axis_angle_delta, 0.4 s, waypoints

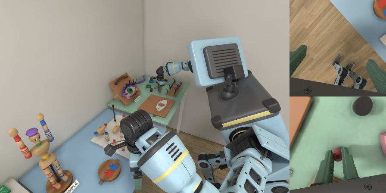R 588 -558 766, 0 0 -100, 54 -84 0, 16. L 501 427 997, 1 0 -100, 34 -94 0, 110. Base. Camera 393 722 1492, 22 -82 -53, -97 -26 -1

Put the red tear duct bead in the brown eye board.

right position: -1.0 6.4 4.3; rotation: -0.29 -0.78 -0.56 0.1; gripper: 0.0
left position: -0.1 0.0 0.0
base: 0.0 0.0 0.0
